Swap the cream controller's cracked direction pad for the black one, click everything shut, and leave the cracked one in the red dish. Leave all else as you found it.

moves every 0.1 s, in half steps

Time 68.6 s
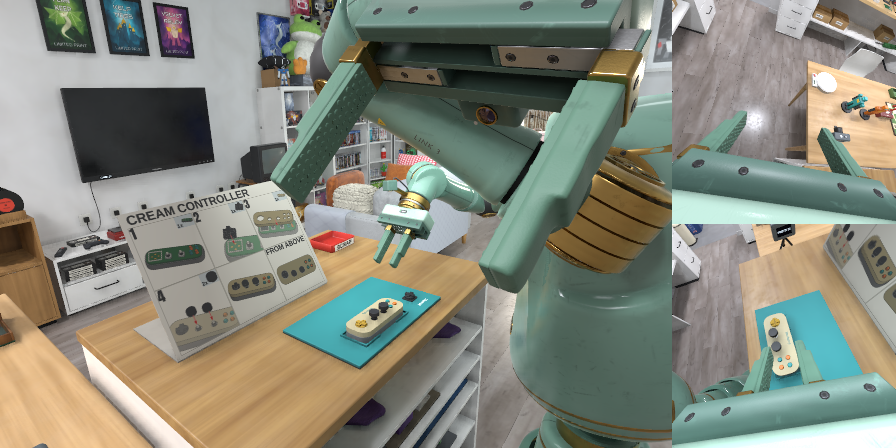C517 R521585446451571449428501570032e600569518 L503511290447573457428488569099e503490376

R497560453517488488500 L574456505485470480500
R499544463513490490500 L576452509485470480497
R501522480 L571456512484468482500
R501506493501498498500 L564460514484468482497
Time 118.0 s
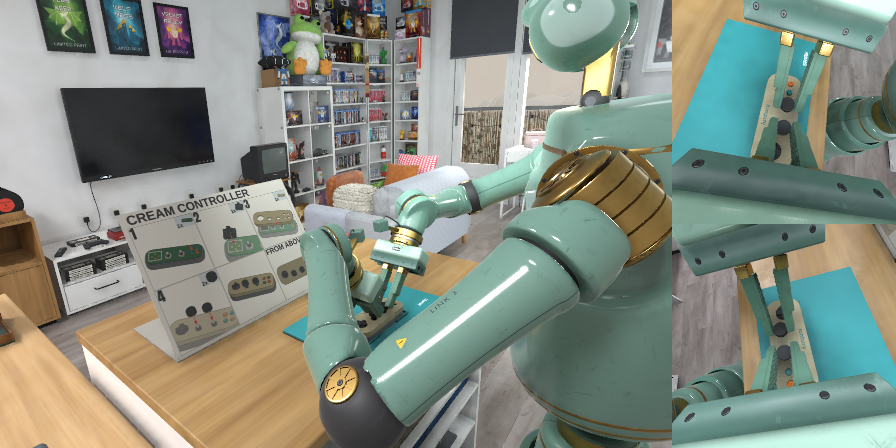C517 R519601436460579453424500565019e589565515 L515600430540578547576501435018e503573335

hold
hold
R500498500 L502504501
R500500500500500500513 L500500500500500500514
hold
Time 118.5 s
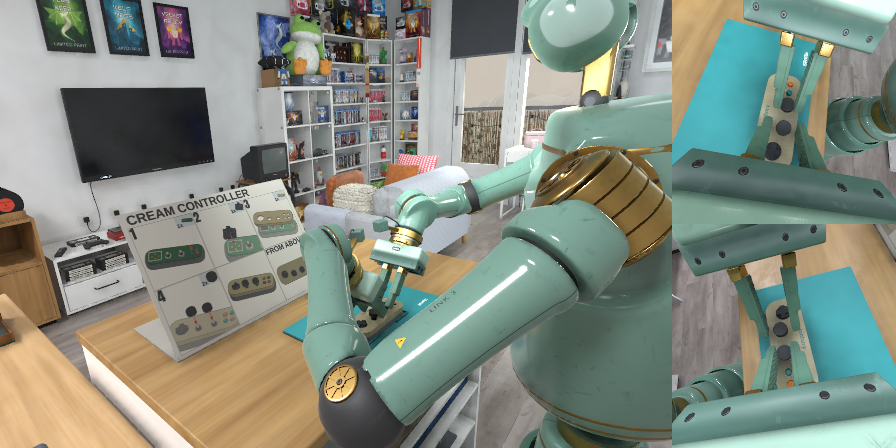C517 R519601436460579453424500565019e589565515 L515600431540579547576501435032e503573335

hold
hold
hold
hold
R501496498 L501494498
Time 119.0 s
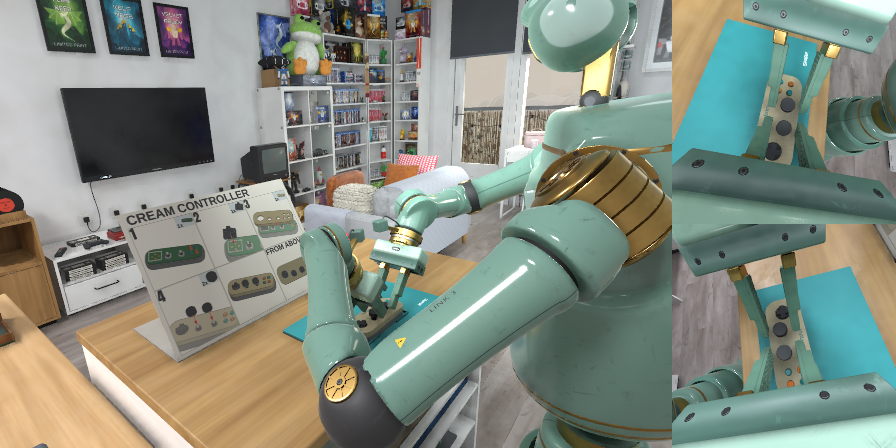C517 R519601436460579453424500565032e589565515 L515600430540579547576501435032e503573335

R503474500 L500472497
R509448505500500500511 L496450492499500502510
R529442521503500497500 L484442469496500502500
R555446538507500495511 L473444441493500505510
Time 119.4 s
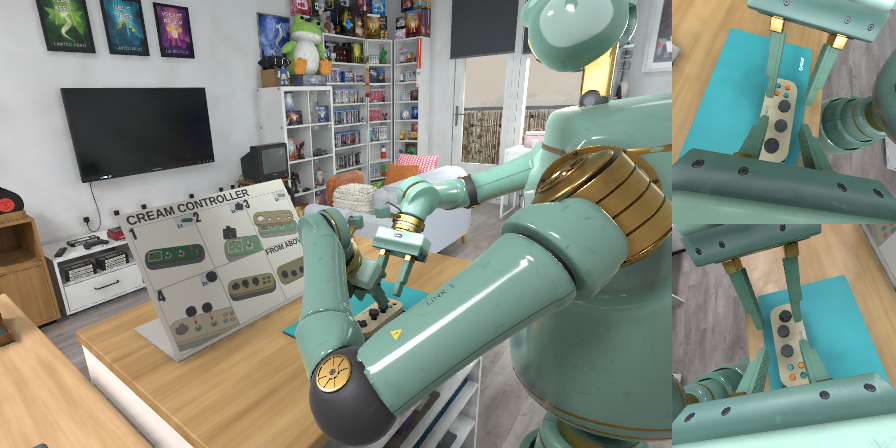C517 R521593438461579454424500565043e589561518 L514592428539580546576500435042e500569333

R568452546508500494500 L465450427492498506500
R573456550509500492510 L464454421492498506511e498456443
R571460552509500492500 L464456421491500505500e501458446
R570462550509498492506 L465458424491500505506
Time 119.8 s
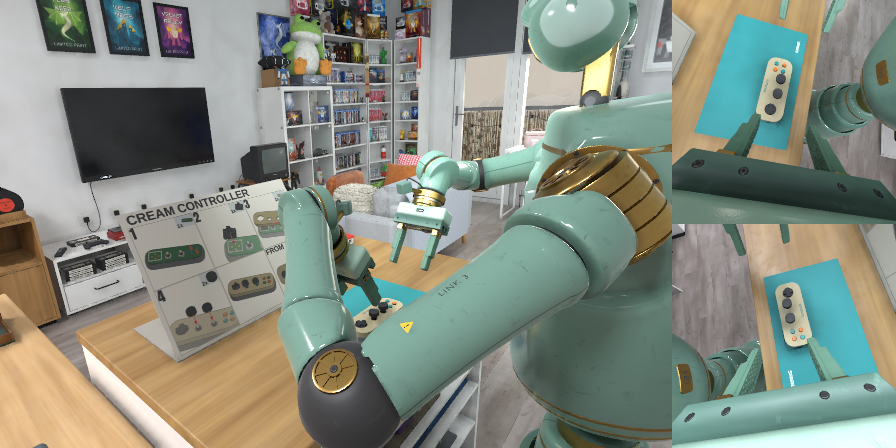C517 R536583448464584459424499565064e599551526 L506582412535584542577500436064e499559321

R559468541506498492500 L470464436493500505500
R545474530505500494500 L477474450493500505500
R526486516 L487486471
R511494506
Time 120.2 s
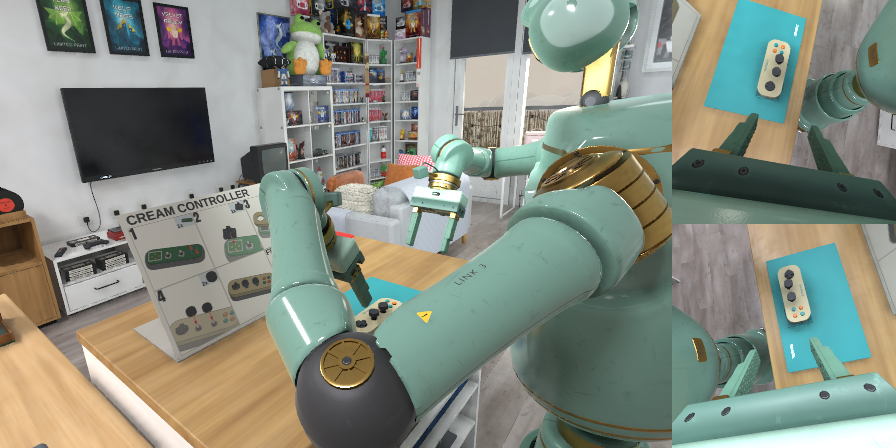C517 R545578455467586462424500565070e608546530 L501576401532587538577500436070e500552314

L498500499
hold
hold
hold
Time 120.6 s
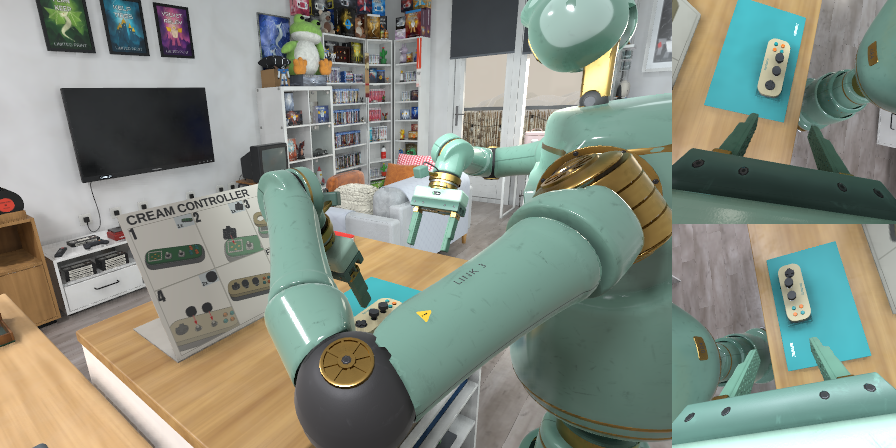C517 R545577455467586462424500565070e608545530 L501576401532587538577500436070e500552314

hold
hold
hold
hold
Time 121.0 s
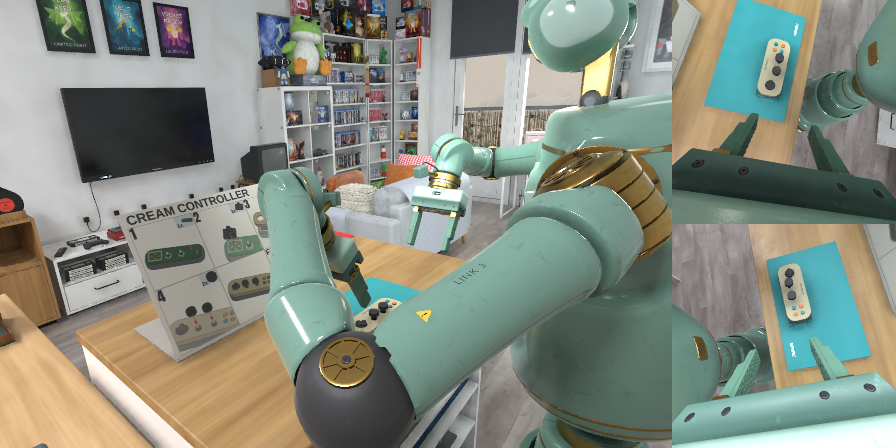C517 R545577455467586462424500565070e608545530 L501576401532587538577500436070e500552314

hold
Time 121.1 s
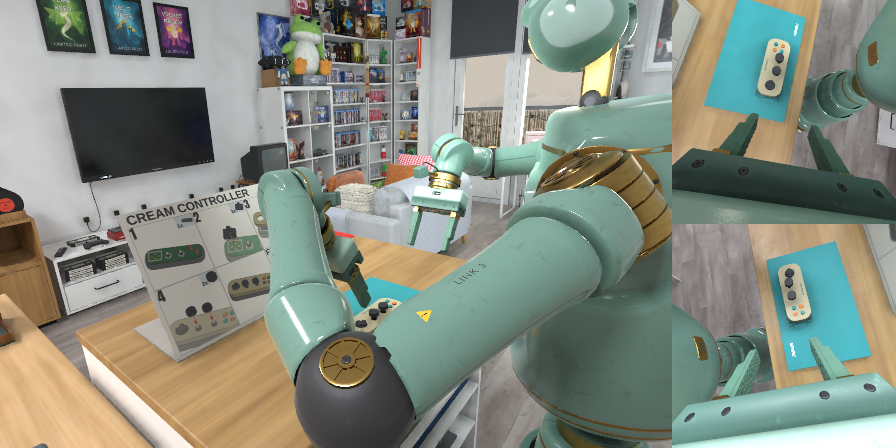C517 R545577455467586462424500565070e608545530 L501576401532587538577500436070e500552314

hold
hold
hold
hold
R500500500
done
